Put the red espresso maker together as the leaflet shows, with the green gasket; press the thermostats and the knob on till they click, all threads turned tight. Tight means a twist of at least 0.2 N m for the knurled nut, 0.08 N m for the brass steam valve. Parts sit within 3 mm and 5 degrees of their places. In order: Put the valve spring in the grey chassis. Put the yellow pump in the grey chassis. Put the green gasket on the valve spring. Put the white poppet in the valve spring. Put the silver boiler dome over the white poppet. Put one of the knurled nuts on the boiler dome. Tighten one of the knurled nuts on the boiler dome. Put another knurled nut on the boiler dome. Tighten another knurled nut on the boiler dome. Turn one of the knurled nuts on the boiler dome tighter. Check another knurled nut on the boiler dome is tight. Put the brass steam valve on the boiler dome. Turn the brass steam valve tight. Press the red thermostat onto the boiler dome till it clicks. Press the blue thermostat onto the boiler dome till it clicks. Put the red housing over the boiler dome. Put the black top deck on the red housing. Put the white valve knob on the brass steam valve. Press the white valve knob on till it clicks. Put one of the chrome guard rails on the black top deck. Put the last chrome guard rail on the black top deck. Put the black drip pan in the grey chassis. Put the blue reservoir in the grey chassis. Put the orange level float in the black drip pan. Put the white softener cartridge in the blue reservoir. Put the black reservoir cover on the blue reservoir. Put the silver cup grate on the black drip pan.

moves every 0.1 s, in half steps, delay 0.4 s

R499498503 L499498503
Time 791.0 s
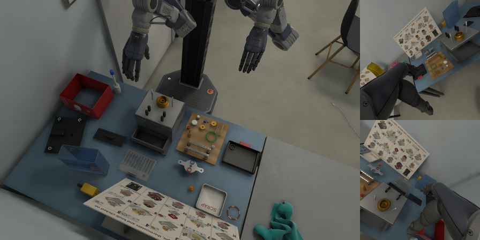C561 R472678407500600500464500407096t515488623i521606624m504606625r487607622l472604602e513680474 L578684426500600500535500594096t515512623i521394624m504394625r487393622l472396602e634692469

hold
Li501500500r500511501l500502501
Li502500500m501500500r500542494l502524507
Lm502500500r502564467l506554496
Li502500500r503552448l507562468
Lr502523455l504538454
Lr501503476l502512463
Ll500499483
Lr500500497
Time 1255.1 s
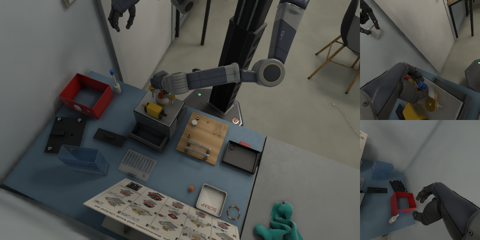C561 R452663446479597486418474448030t515524624i524569626m507569625r490540566l479539560e514677511 L493710405497600507553508415019t515470624i523436625m506436626r490461565l478461559e582651381

Lr500500499
hold
hold
hold
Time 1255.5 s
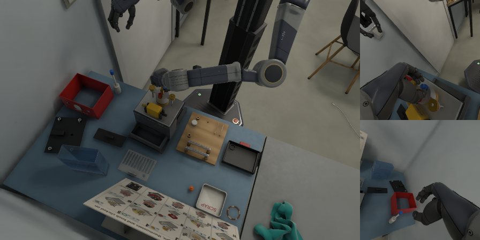C561 R452663447478597486418474448030t515524624i524569626m507569625r490540566l479539560e514677511 L494705406497600507553508416020t515470624i523436625m506436626r490460567l479461559e583650380

L504470500
L509440495500496500500e511480480
L524422482501486502500e535482473
L540420468505476504500e562492476
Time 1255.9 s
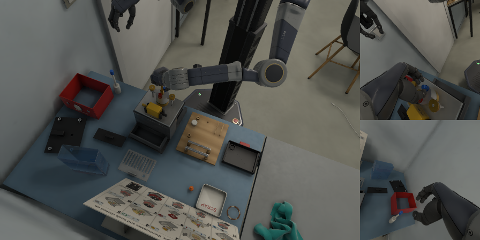C561 R452663446479597486418474448030t515524624i524569626m507569625r490540566l479539560e514677511 L494705406497600507553508416020t515470624i523436625m506436626r490460566l479461559e583650380

L555430455505470504500
L568444445505470504500
L574456440505470504500
L575466437505470504500e587508511
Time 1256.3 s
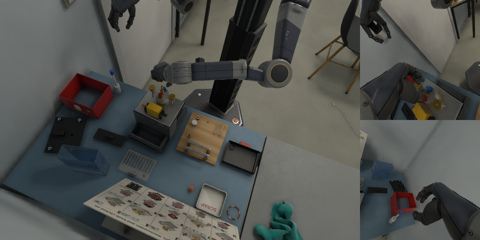C561 R452663447479597486418474448030t515524624i524569626m507569625r490540566l479539560e514677511 L498689402494599508561510422020t515470624i523436625m506436626r490460566l479461559e591647375

L575470437505472504500e582506515
L575470437505472504500e577508523
L575468437503470505500e570508527
L574468440502470503500e565504530
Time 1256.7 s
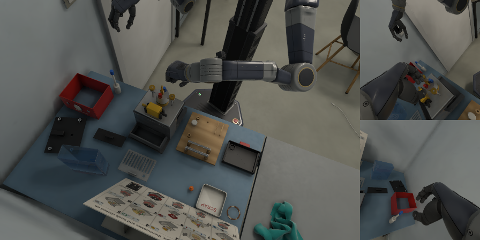C561 R452663446478597486418474448030t515524624i524569626m507569625r490540566l479539560e514677511 L513679388488599509578515439020t515470624i523436625m506436626r490460566l479461559e612650376

L574470440502472503500e559502531
L576470439503472505500e553502532
L575470437501470506500e547502531
L572470441500472504500e541498527
